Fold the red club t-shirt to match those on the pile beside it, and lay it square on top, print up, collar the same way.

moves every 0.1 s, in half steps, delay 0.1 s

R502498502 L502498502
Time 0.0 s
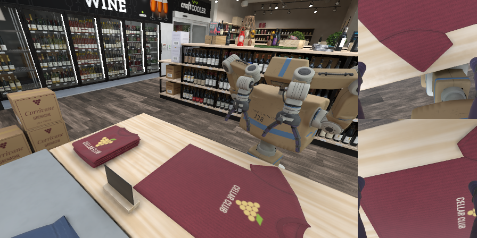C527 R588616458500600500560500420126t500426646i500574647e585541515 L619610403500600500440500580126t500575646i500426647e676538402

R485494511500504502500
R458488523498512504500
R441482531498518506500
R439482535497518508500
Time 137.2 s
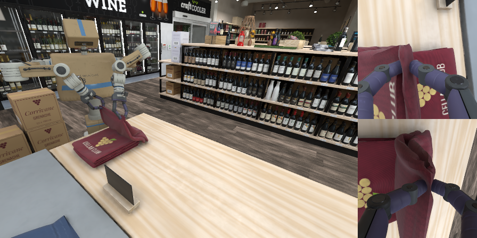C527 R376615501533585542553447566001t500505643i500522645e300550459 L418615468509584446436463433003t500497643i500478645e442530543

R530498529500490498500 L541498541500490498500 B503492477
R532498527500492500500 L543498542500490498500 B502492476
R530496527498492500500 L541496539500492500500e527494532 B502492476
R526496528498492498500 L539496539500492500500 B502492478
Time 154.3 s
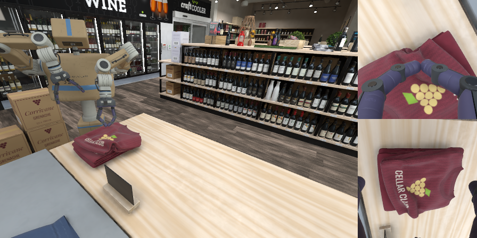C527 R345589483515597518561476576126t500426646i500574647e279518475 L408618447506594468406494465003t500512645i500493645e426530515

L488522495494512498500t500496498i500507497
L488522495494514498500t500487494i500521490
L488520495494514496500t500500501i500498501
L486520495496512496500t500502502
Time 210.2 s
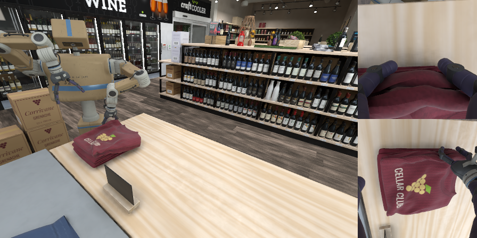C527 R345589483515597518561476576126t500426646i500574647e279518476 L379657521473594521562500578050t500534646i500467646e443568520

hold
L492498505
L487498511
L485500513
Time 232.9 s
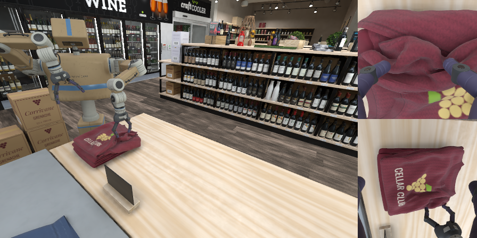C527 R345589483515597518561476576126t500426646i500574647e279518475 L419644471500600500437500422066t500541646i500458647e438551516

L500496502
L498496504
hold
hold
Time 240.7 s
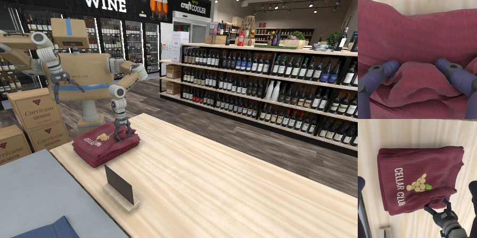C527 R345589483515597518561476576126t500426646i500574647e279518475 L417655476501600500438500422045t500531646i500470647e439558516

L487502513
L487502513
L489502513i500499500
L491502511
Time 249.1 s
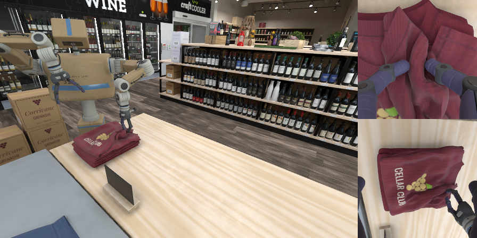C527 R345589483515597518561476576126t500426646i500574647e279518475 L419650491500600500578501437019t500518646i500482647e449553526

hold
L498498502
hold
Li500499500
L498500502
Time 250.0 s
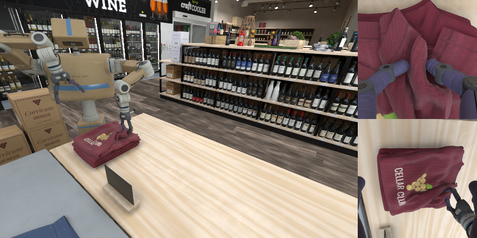C527 R345589483515597518561476576126t500426646i500574647e279518475 L419652491500600500578500438019t500518646i500482646e449554526

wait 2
Lt500497500i500503500
Lt500495500i500504500
Li500504500
Lt500495500i500504500
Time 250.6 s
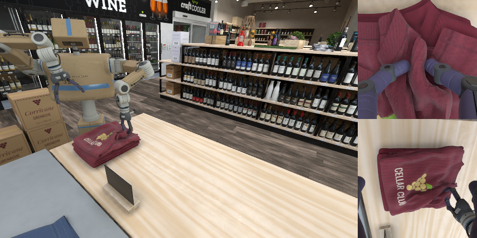C527 R345589483515597518561476576126t500426646i500574647e279518475 L419653491500600500578499438015t500516646i500484646e449555525

Lt500495500i500504500
Li500505500
Lt500495500i500505500
Lt500495500i500505500
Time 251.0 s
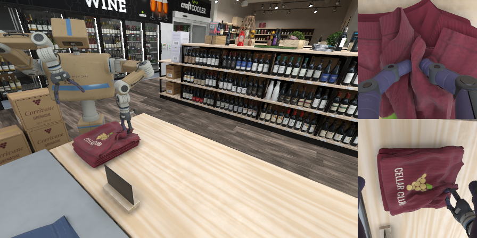C527 R345589483515597518561476576126t500426646i500574647e279518475 L419653491500600500578499438005t500510646i500488647e449555525

Lt500495500i500506500
Lt500494499i500507499
Lt500493499i500503499
Lt500488494i500517492
Lt500478487i500533481
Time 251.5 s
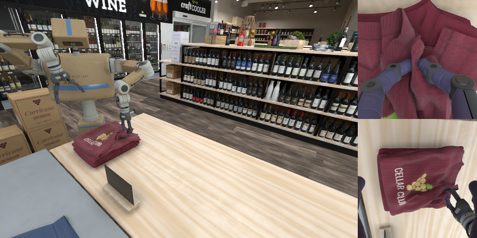C527 R345589483515597518561476576126t500426646i500574647e279518475 L419653491500600500578499438002t500507648i500488649e449555525

Lt500469479i500545468
Li500545468
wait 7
L496488502
L496478502
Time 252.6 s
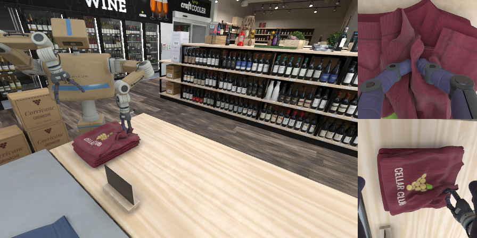C527 R345589483515597518561476576126t500426646i500574647e279518475 L419652491500600500578500438000t500506647i500489648e449555525

L494476502
L494476500
L494474500
L494476500e496480498
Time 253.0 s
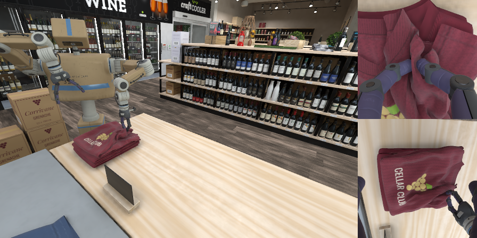C527 R345589483515597518561476576126t500426646i500574647e279518475 L418648491500600499578499438000t500506647i500489648e449552526

L494476502502500500500
L494474502
L494474500
L496476500
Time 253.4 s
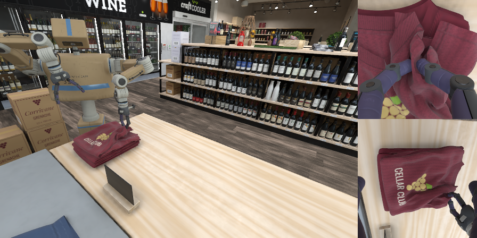C527 R345589483515597518561476576126t500426646i500574647e279518475 L417642491500600500578500438000t500506647i500489648e448548526

L496476502
L494476500
L496478498
L498480498
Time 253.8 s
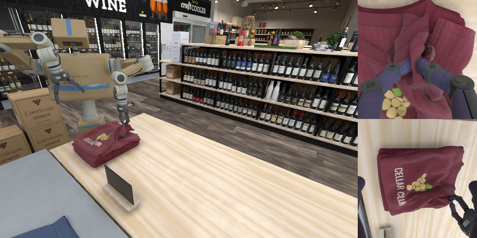C527 R345589483515597518561476576126t500426646i500574647e279518475 L417638490500600500578500438000t500506647i500489648e448546526

L506484495
L511490491
L513492489
L513492489
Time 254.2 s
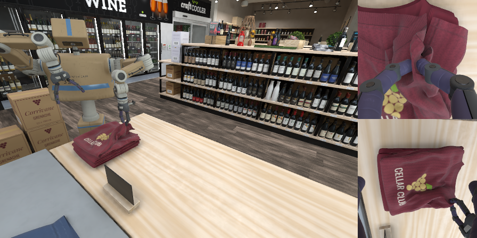C527 R345589483515597518561476576126t500426646i500574647e279518475 L419636489500600500578500437000t500506647i500489648e448544527

hold
L500496500
hold
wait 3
L502502498502500504500
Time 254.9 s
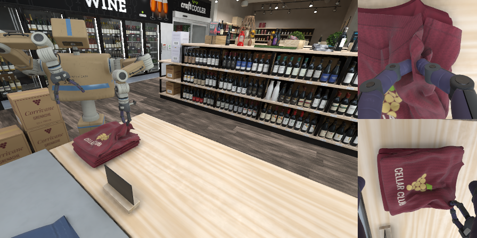C527 R345589483515597518561476576126t500426646i500574647e279518475 L420635487500600500578500438000t500506647i500489648e448544527

L506506495505500508500
L508508495507500509500
L509508493507500509500
L507508493505500508500
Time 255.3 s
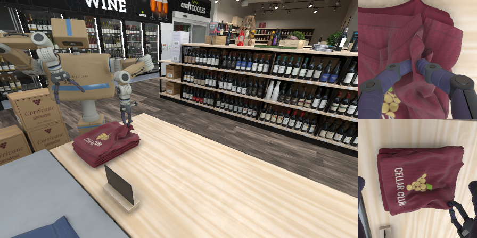C527 R345589483515597518561476576126t500426646i500574647e279518475 L422637486495600505578507438000t500506647i500489648e448546526

L506508495505502508500
L506508495507500509500
L506508495507500509500
L508508495505500508500
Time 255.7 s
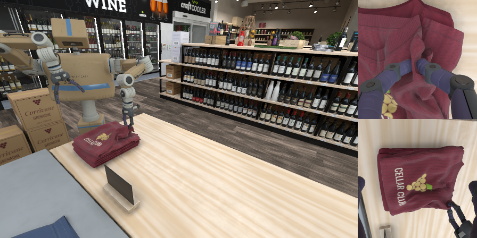C527 R345589483515597518561476576126t500426646i500574647e279518475 L424639485488599509577515438000t500506647i500489648e447548525

L508508495505500508500
L508508495507500509500
L506508495507500507500
L504508494507500507500
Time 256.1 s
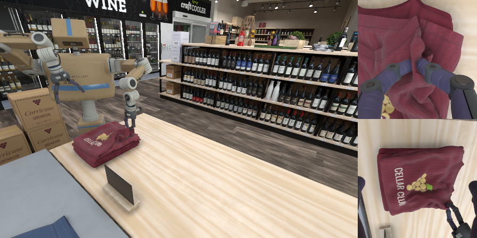C527 R345589483515597518561476576126t500426646i500574647e279518475 L426642483481597515576524439000t500506647i500489648e445550522

L506508495505500508500
L506508497505500508500
L506508497507500509500
L506506497507500509500
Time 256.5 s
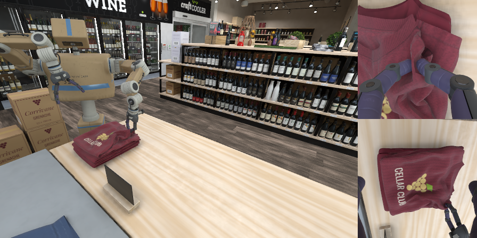C527 R345589483515597518561476576126t500426646i500574647e279518475 L428644482475595520574531440000t500506647i500489648e441553518

L504506496507500509500
L506508498507500509500
L504506496505500506500
L502502496504500504500
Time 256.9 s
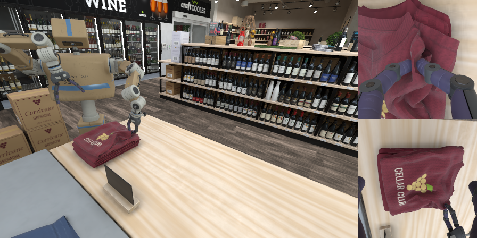C527 R345589483515597518561476576126t500426646i500574647e279518475 L430647480468591526571541443000t500506646i500489648e431560511

L500500500502500502500
L498498504502500502500t500470480
hold
hold
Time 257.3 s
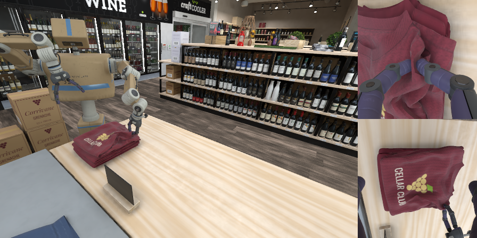C527 R345589483515597518561476576126t500426646i500574647e279518475 L430647479466590528570544443000t500506646i500489648e428561509

hold
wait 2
L496496506
L495496508
hold
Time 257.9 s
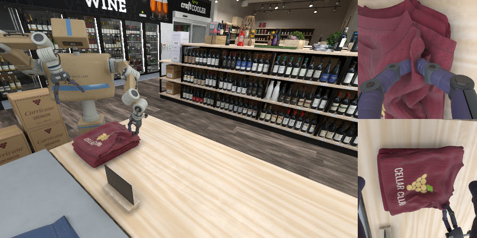C527 R345589483515597518561476576126t500426646i500574647e279518475 L430647480466590528570544443000t500506646i500489648e428561509

hold
L499498508498500500500
L503498512498500498500
L505498514498500498500
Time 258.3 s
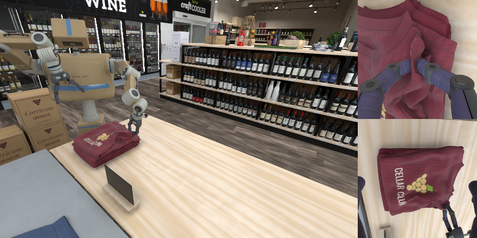C527 R345589483515597518561476576126t500426646i500574647e279518475 L430647480466590527570544443000t500506646i500489648e429561510

L505498512498500498500
L505498512498500498500
L505498514498498498500
L503500514498500498500
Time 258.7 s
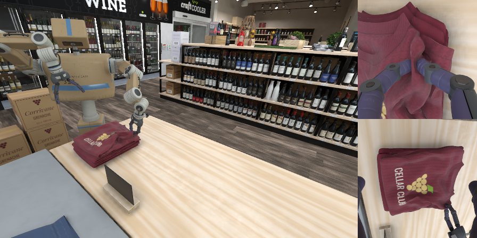C527 R345589483515597518561476576126t500426646i500574647e279518475 L432648482467591526571542443000t500506646i500489648e434560512

L503500510498500496500
L503500508498500496500
L503502510498500498500
L503504508496500498500
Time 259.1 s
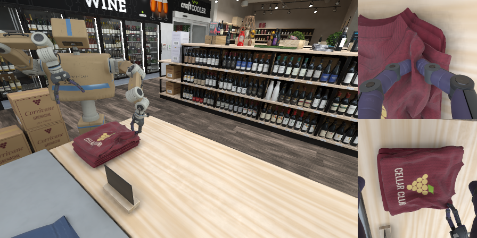C527 R345589483515597518561476576126t500426646i500574647e279518475 L434649483469592525571540442000t500506646i500489648e436559514

L503504508496500496500
L502500506
hold
hold
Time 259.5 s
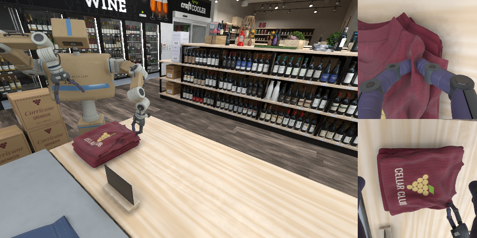C527 R345589483515597518561476576126t500426646i500574647e279518475 L435650484471593523572537442000t500506646i500489648e439559516

hold
L498496502
L500498500
L502498500498500498500
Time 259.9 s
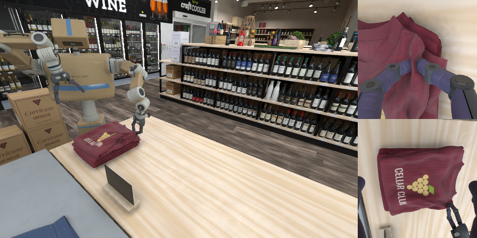C527 R345589483515597518561476576126t500426646i500574647e279518475 L436650484471593523572537442000t500506646i500489648e438559516

L502498498498500496500
L502498498498498496500
L502498500
L500498502498500498500
